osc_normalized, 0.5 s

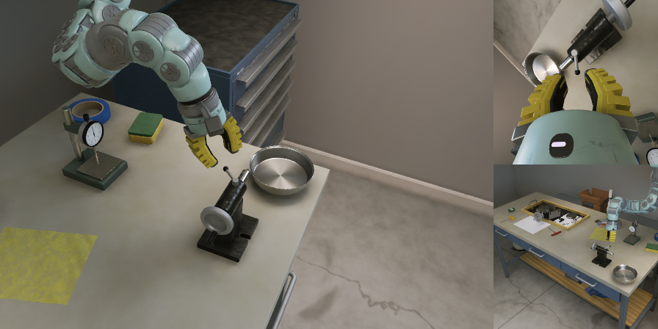R 604 -139 183, 32 11 -94, -53 -80 -28, 28. Camera 850 -640 643, -27 70 -66, 92 40 5

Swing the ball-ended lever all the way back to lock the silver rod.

[0.042, 0.014, -0.197, -0.102, -0.159, -0.046, 0.39]
